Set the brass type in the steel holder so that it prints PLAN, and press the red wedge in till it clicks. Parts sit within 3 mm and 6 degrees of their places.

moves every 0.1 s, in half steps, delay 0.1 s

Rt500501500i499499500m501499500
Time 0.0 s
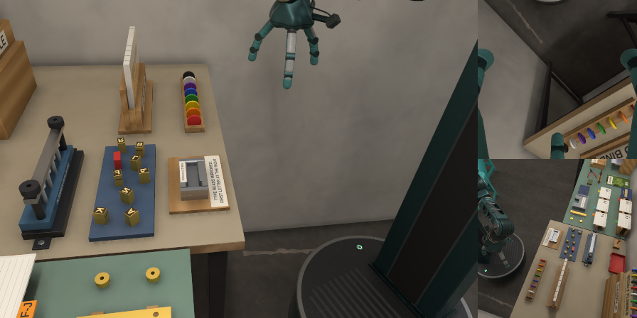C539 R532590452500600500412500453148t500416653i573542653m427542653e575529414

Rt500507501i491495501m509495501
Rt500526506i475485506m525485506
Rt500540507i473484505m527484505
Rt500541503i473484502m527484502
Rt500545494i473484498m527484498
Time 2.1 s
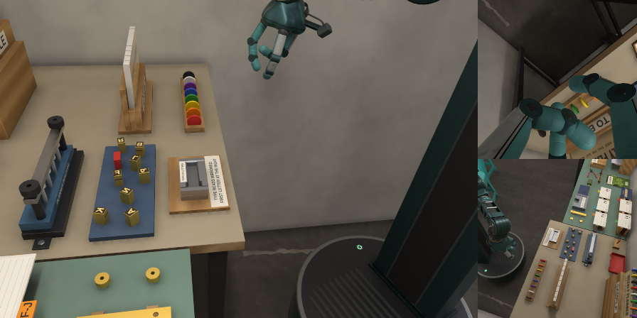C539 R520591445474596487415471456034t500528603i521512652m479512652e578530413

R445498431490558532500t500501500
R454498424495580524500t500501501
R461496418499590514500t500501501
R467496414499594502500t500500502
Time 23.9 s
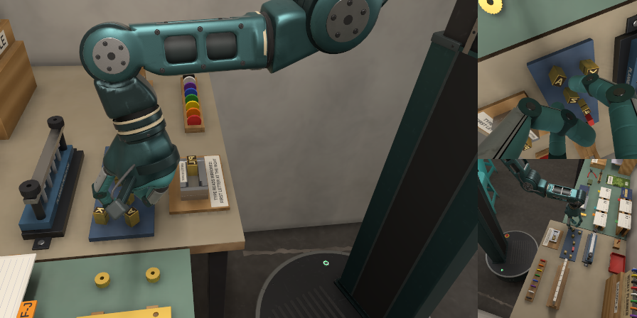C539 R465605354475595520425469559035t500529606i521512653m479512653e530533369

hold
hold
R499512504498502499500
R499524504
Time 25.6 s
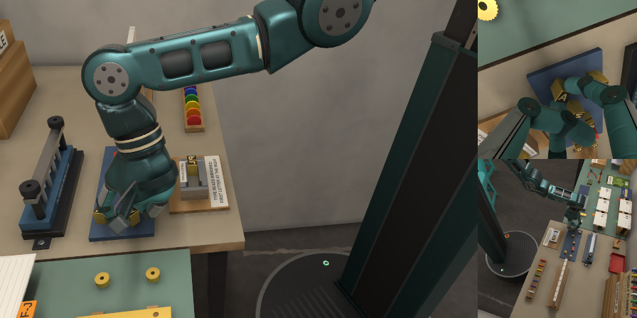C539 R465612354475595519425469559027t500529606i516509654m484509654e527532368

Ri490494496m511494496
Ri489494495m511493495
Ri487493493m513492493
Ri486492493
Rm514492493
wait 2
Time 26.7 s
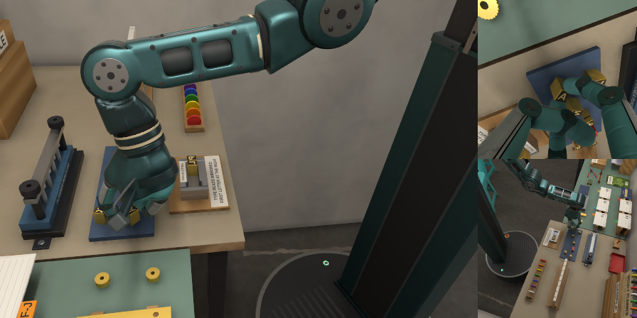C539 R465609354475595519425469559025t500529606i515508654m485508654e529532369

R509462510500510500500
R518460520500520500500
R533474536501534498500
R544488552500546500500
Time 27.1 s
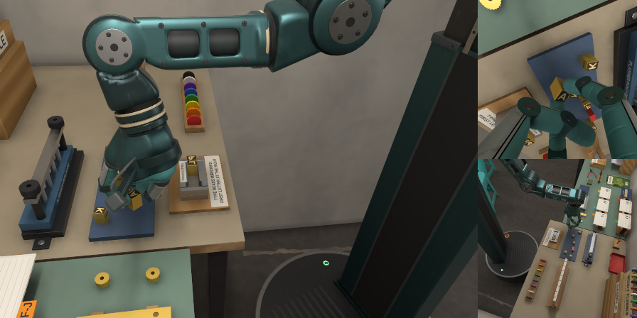C539 R467602357477595520430469564025t500529606i515508654m485508654e532535370

R552498559500554500500
R552500561500556500500
R550500560500554500500
R547502557500550500500
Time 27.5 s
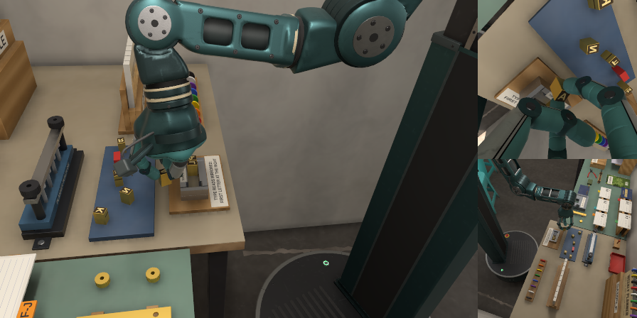C539 R478601369486595527458470585025t500529606i515508654m485508654e544541376

R537504544500540500500
R525504529500528500500
R511502515
R502500505503504499500
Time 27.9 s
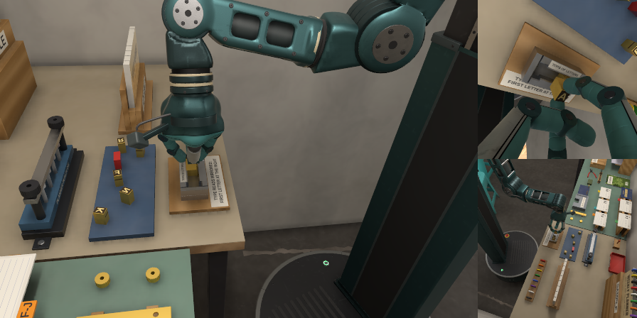C539 R486602378495595529485470594025t500529606i515508654m485508654e552544379

R500500500
hold
R500502500
R500508500499500502500
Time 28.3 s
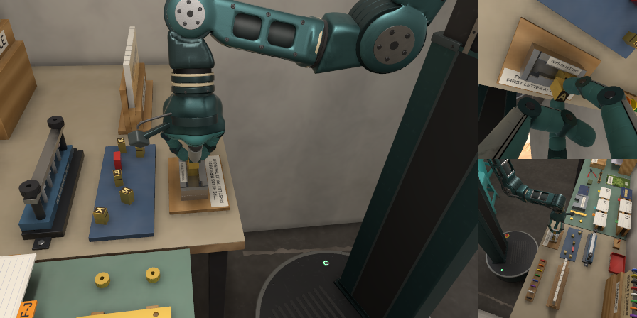C539 R486602379496595530486469594025t500529606i515508654m485508654e552544379

R498516499497500501500
R498520499
R497518501
R500514500
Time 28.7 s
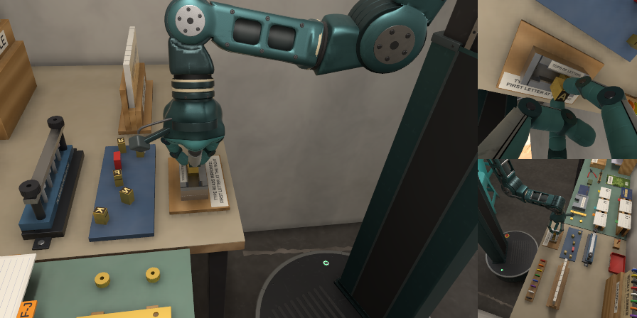C539 R486605379495596529487470595025t500529606i515508654m485508654e552544379

R500512500
R500514500
R500512500
R500510500
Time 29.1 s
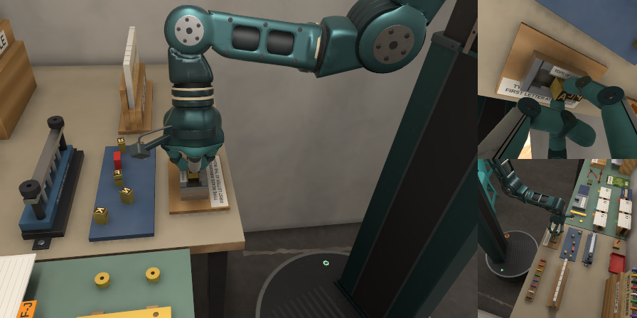C539 R486608379495596529487470595025t500529606i515508654m485508654e552544379

R499506502
hold
R499500502
hold
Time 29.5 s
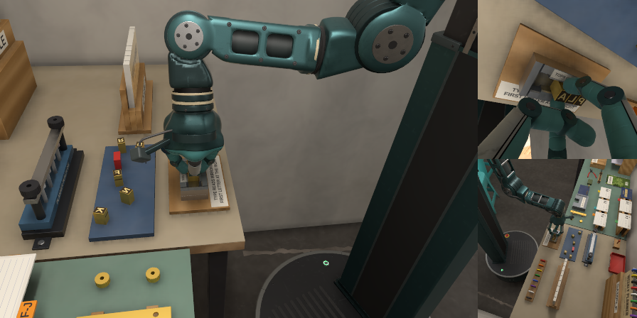C539 R486609379495596529486470595025t500529606i515508654m485508654e552544380

hold
hold
hold
Ri506503500m494503500
Ri507504500m493504500
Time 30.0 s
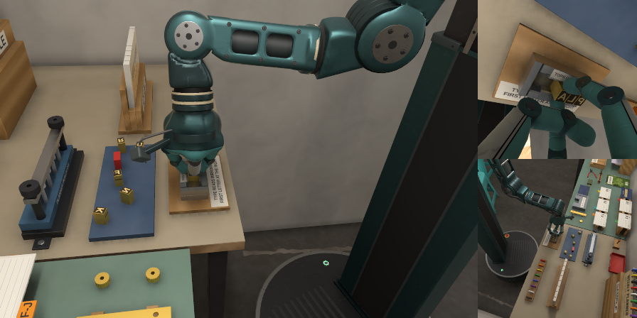C539 R486609379495596529487470595025t500529606i515508654m485508654e552544380

Ri506504499m494504499
Ri505503500m495503500
Ri501500499m499500499
hold
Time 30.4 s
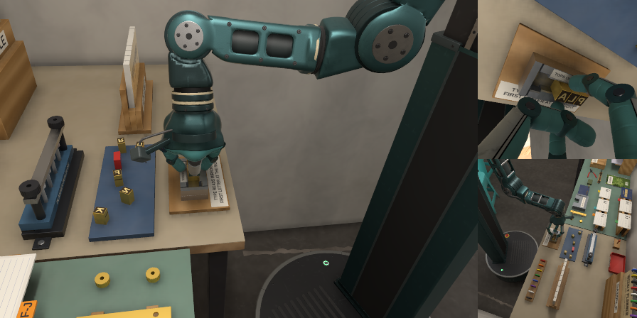C539 R486609379495596529487470595036t500529606i522512653m478512653e552544380

hold
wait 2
R502498501
R502492501
R500488500
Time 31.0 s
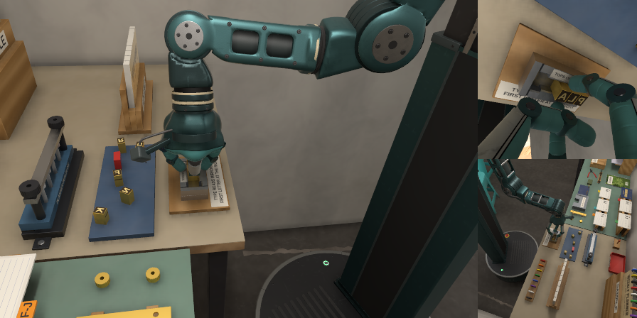C539 R486609379495596529487470595035t500529606i521512653m479512653e552544380

R500484500500498500500
R498484499502492501500
R497486497502482501500
R492490493504466501500
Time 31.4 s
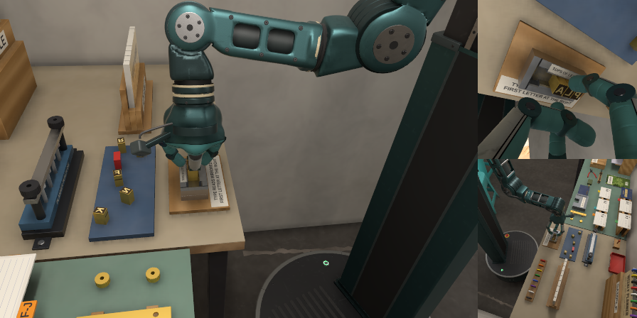C539 R486606379494595530484470594035t500529606i521512653m479512653e552544380

R487494490507450503500
R483496489509432504500
R480498490510418506500
R478500491508410507500
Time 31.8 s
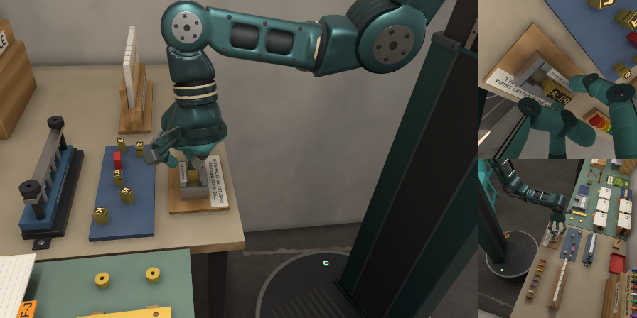C539 R483604378482594530453465581035t500529606i521512653m479512653e551544378

R476502491506406507500
R471500491505406504500
R471500493503406503500
R468500494500406500500
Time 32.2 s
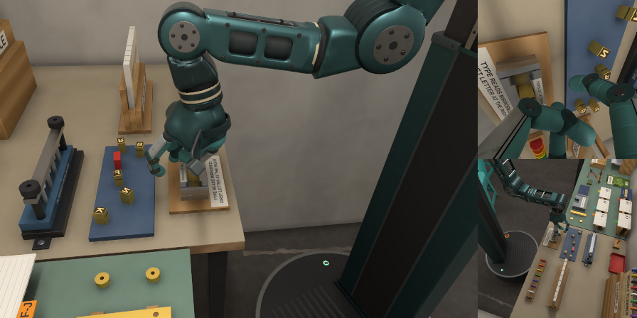C539 R477604375462591515415459533035t500529606i521512653m479512653e550543378

R466500493501404498500
R462500492501406496500
R461498491502406494500
R459498490505408493500
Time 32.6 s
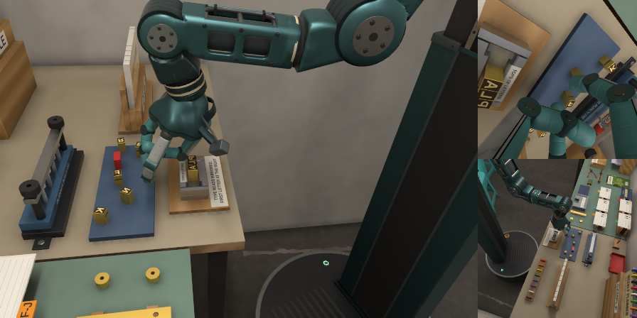C539 R470605373462592487413460471035t500529606i521512653m479512653e543541378

R461500489507412492500
R466502489509422493500
R474502490508438495500
R481504493505458498500
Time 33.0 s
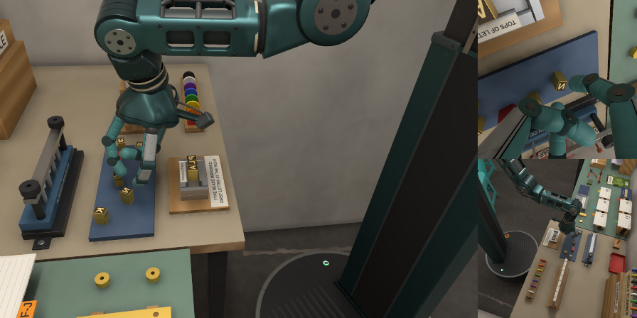C539 R462605371480594472446466423035t500529606i521512653m479512653e529534377

R489504496503474499500
hold
hold
hold
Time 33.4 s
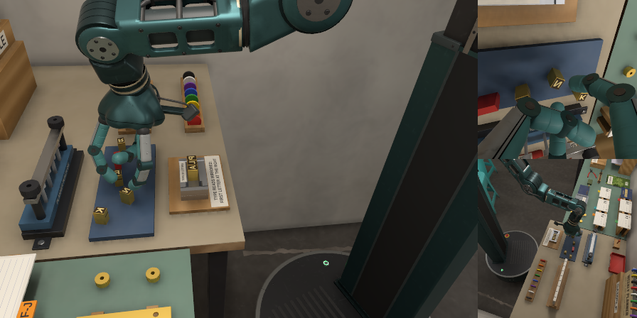C539 R460605370488595471464469412035t500529606i521512653m479512653e524530376

R500512500
R500522500
R500526500
R497522501
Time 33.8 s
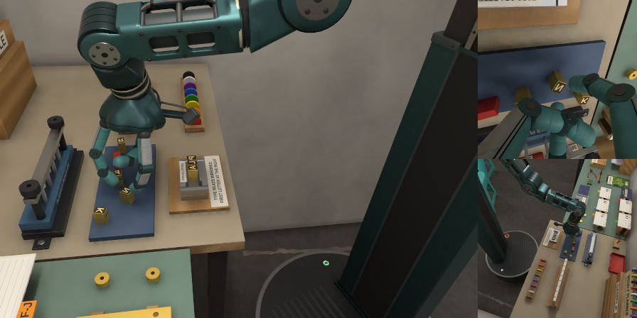C539 R460609370488595471463469412035t500529606i521512653m479512653e523529376

R497518501
R500512500
hold
hold
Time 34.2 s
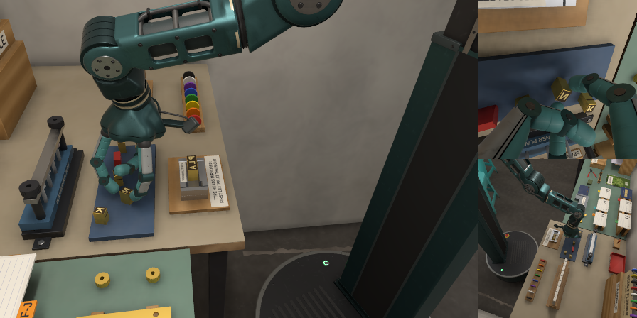C539 R460612370488595471463469412035t500529606i521512653m479512653e522528376

hold
Ri493496500m507496500
hold
Ri493496500m507496500
Ri495497499m505497499
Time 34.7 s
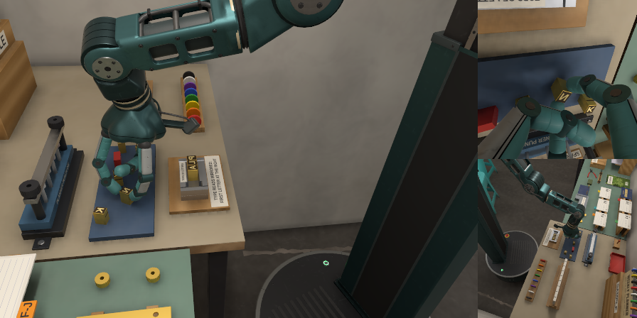C539 R460612370488595471463469412029t500529606i517510653m483510653e522528376

Ri492495498m508495498
Ri491495497m510494497
Ri490494497
Ri488493495m512493494
Ri487492493m513492493
hold
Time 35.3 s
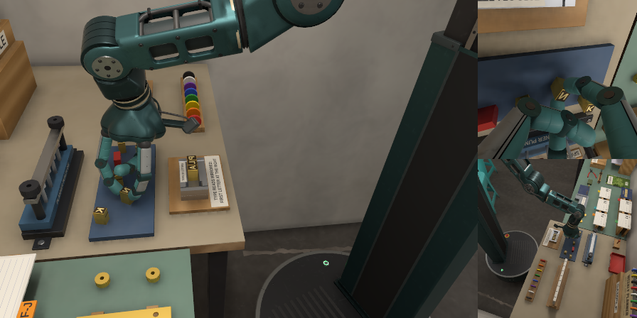C539 R460612370488595471463469412025t500529606i515509654m485508654e522528376

hold
R500494500
R502484501
R500472500
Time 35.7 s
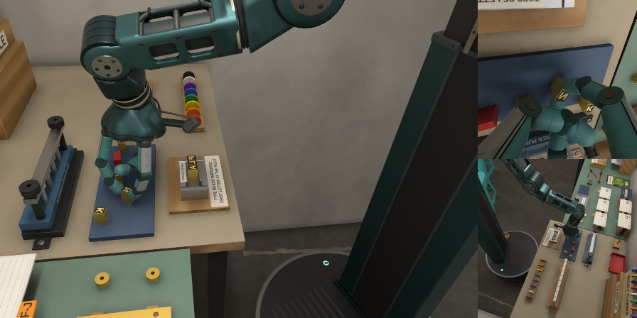C539 R460611370488595471463469412025t500529606i515508654m485508654e522528376

R500468500
R502466501499508502500
R510470502497518503500
R518478503492534505500
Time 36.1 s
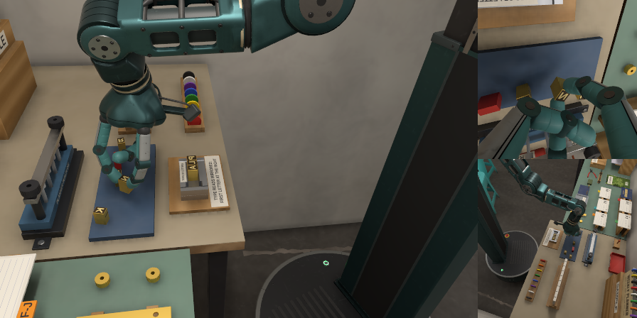C539 R460604370486595472460468414025t500529606i515508654m485508654e525531376

R526484504486550508500
R535492505485568511500
R541498505485582516500
R542500503487590516500
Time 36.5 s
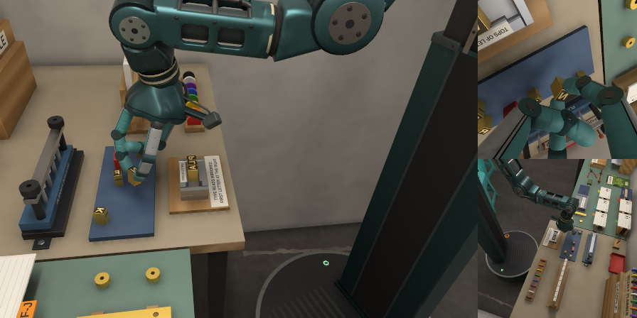C539 R465601371468591473432458440025t500529606i515508654m485508654e536538378

R540502501492594516500
R539502500496594511500
R537502499497594507500
R532500500499596502500
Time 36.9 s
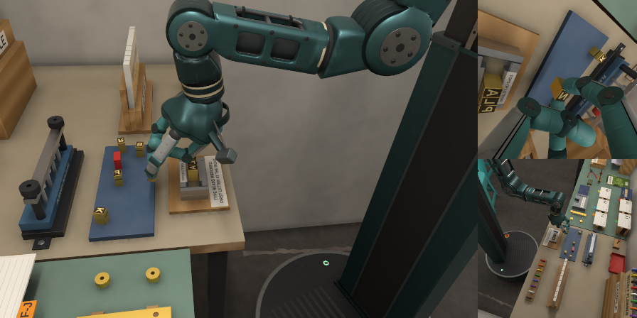C539 R474601372448585499415448497025t500529606i515508654m485508654e553544378

R530500501497596497500
R527498502495594492500
R524498505492594488500
R523498507486594486500
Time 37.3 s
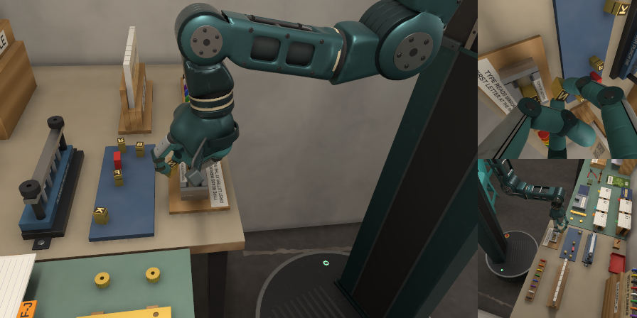C539 R481601373465588532435452560025t500529606i515508654m485508654e555545376

R521498508481590488500
R519498507482576491500
R516500508483560493500
R512500507489542496500
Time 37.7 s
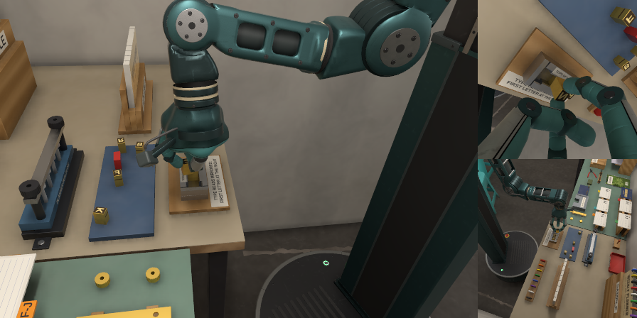C539 R485601374489593534472464589025t500529606i515508654m485508654e553544377

R507502505492526499500
hold
R500500500500504500500
hold
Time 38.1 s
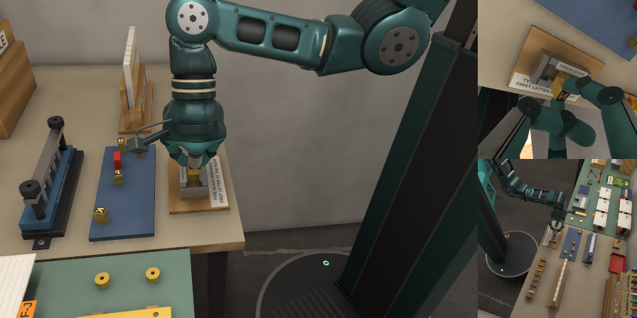C539 R487602375495595531487469594025t500529606i515508654m485508654e553544378

R500500500
hold
R500506500498498499500
R499514502499496497500
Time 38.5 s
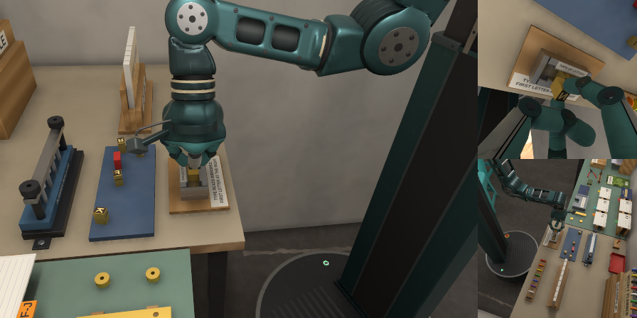C539 R487602375495595531487469594025t500529606i515508654m485508654e553544378

R499518502
R499516502
R500514500
R500514500
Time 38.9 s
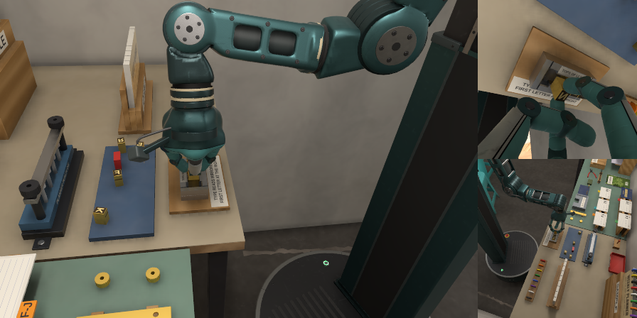C539 R486605375496595531486469594025t500529606i515508654m485508654e552544378

R500512500
R500512500
R500510500
R499506502
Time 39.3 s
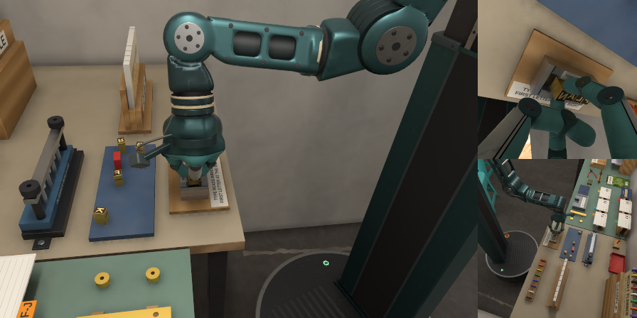C539 R487608375496595531486469594025t500529606i515508654m485508654e552544378

R499502502
R499502502
hold
hold
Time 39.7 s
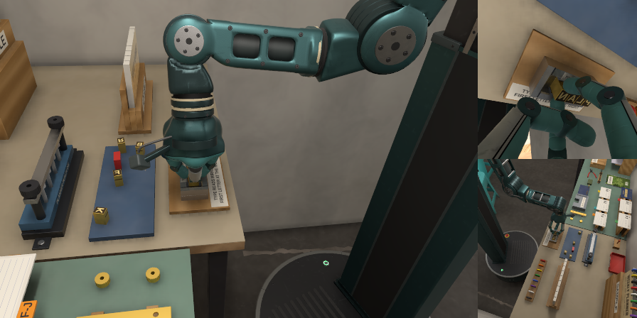C539 R486609376496595531486469594025t500529606i515508654m485508654e552544378

hold
Ri508504500m492504500
Ri506504499m494504499
Ri506504499m494504499
Ri507504500m493504500
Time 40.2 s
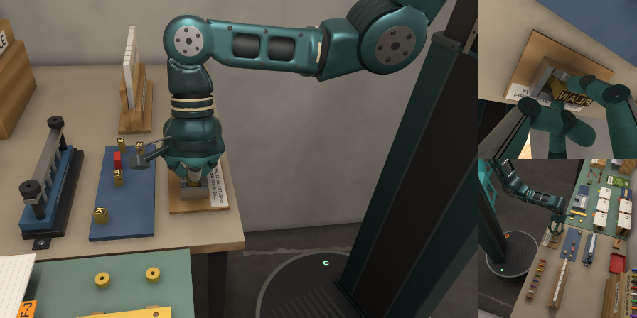C539 R486609376496595531486469594032t500529606i519511653m481511653e552544378

Ri504502500m496502500
hold
Rm500500499
hold
Ri500500499
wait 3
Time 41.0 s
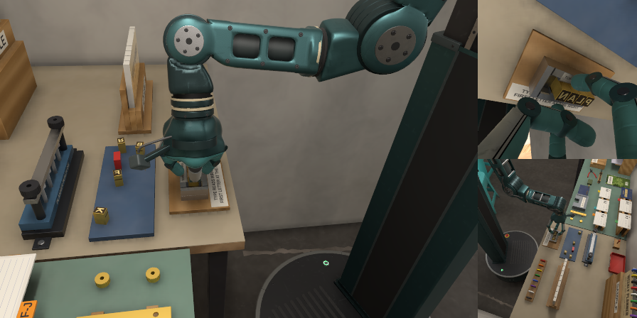C539 R486609376496595531486469594039t500529606i523514652m477513652e552544378

R500496500
R500492500
R500488500
R499486502
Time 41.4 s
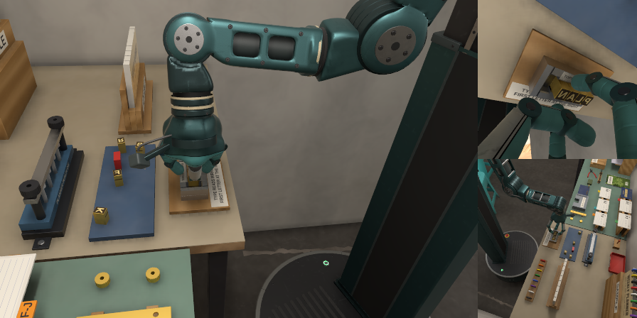C539 R486608376496595531486469594039t500529606i524514652m477513652e552544378

R494484504500490500500
R485486505500478500500
R472488513502456501500
R460494519502438501500
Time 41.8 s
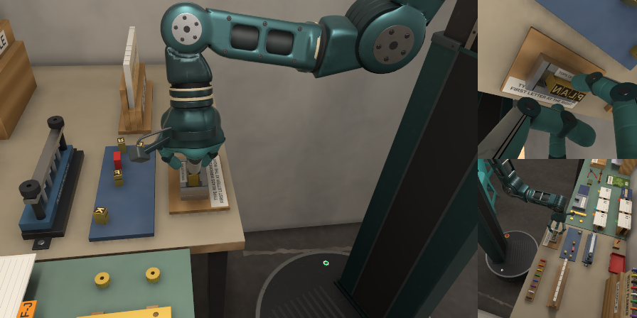C539 R485605376493595530479469593039t500529606i524514652m477513652e551544379

R450498524504424501500
R447500527504418501500
R443500530503414503500
R442500529501414503500
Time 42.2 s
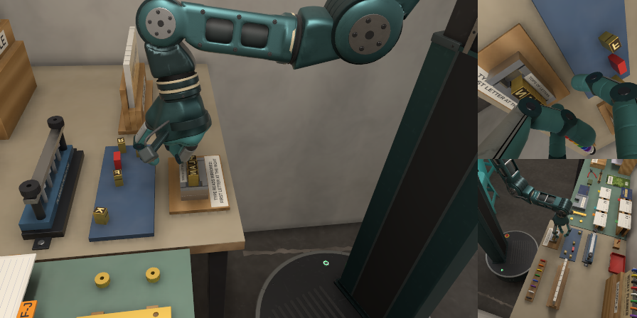C539 R475604381478594525436467569039t500529606i524514652m477513652e542540380

R439500530501414503500
R439500530501414503500
R441502531500418504500
R447502527500428504500
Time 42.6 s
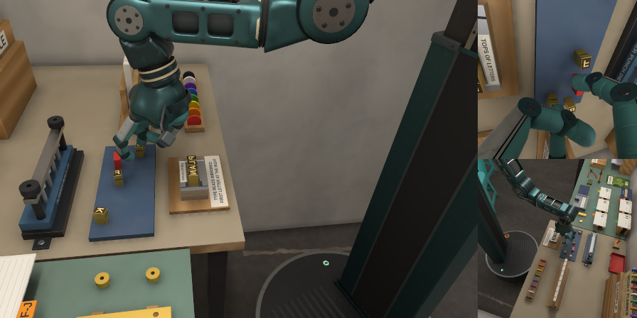C539 R462604387465594507408465518039t500529606i524514652m477513652e531534383

R460504519501446503500
R475506510501466503500
R490504505499484502500
hold
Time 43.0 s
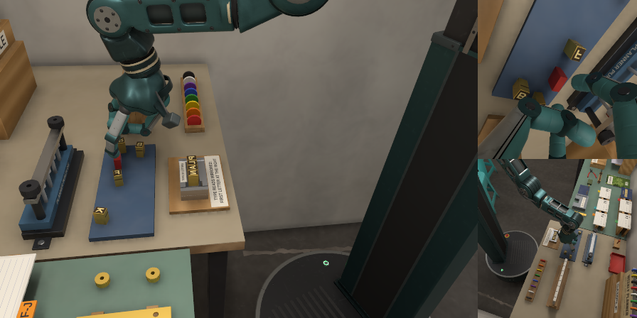C539 R453606391464593491410463479039t500529606i524514652m477513652e521527386

hold
hold
R499512497
R498522499503502499500
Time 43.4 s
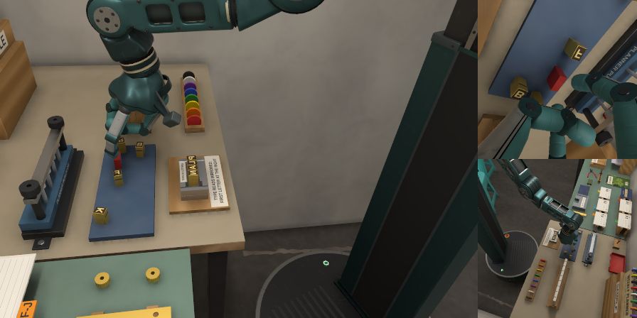C539 R453606392463593491410462478039t500529606i524514652m477513652e521527386

R498524499
R500522500
R500518500
R502512501
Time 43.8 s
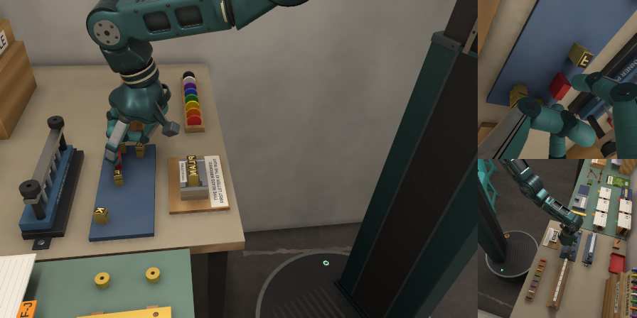C539 R452611391464593492410463478039t500529606i524514652m477513652e517524386

R500506500
R500502500
hold
hold
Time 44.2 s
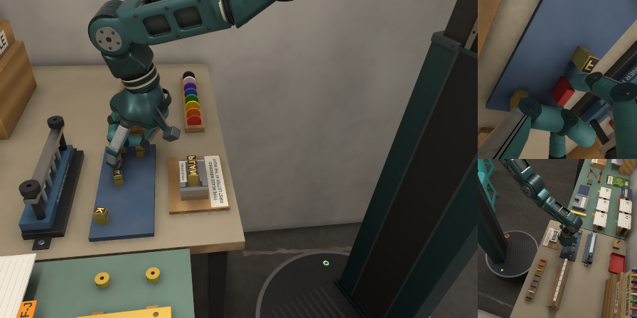C539 R452612391464593492410463478039t500529606i524514652m477513652e517524386

Ri494496500m506496500
hold
hold
Ri495497500m504498499
Ri493496499m506496498
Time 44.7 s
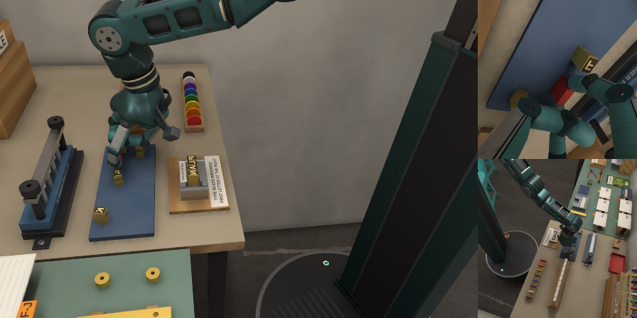C539 R452612391464593492410463478033t500529606i519511654m481511653e517524386

Ri491495498m508495497
Ri490494497m510494497
Ri488493495m511494496
Ri487493494m512493496
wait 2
R500494500
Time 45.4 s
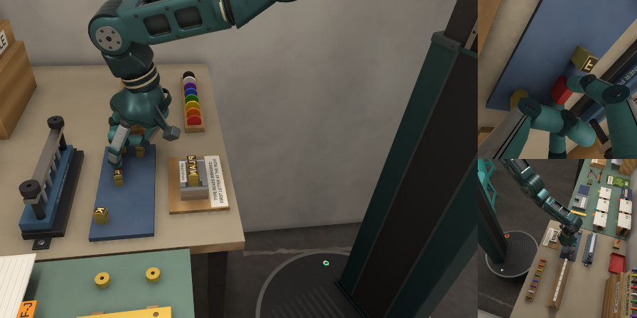C539 R452612391464593492410463478032t500529606i519511654m481511654e517524386

R500484500
R498472499
R503466499500498500500
R510462497500488500500
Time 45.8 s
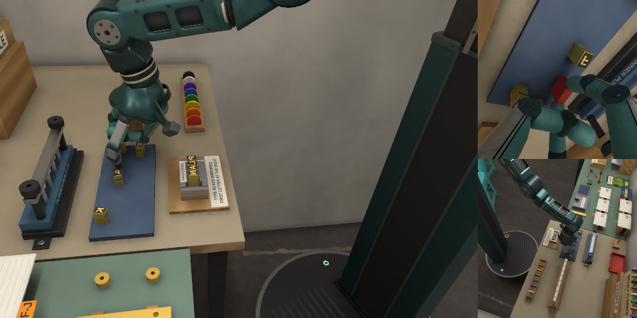C539 R452608391464593492410463478032t500529606i519511654m481511654e520527385

R522462493500472500500
R539474487500450500500
R557488481500430500500
R567496477500418500500
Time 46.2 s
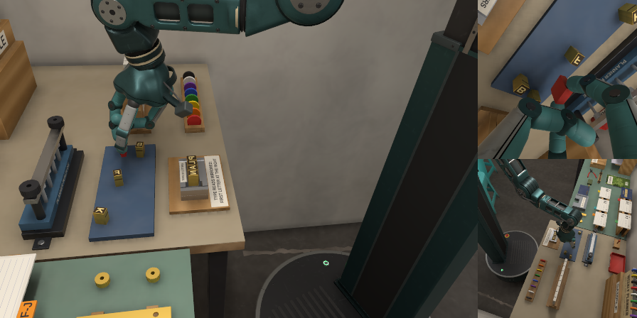C539 R459601389467593483419463455032t500529606i519511654m481511654e530534384

R570498474500412500500
R568500473500410500500
R567502470501410498500
R564502469501412498500
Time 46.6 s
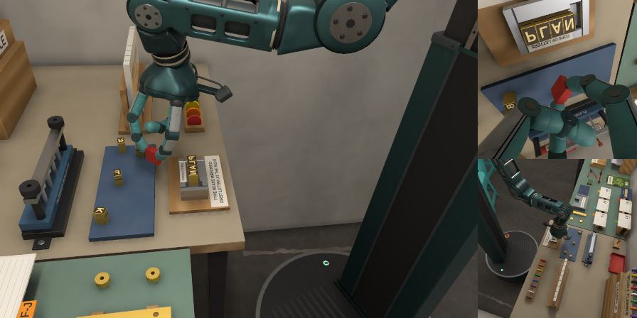C539 R474601383484593467462463415032t500529606i519511654m481511654e543541382

R558502471500420500500
R545504479500440500500
R529504486500460500500
R514502492500480500500
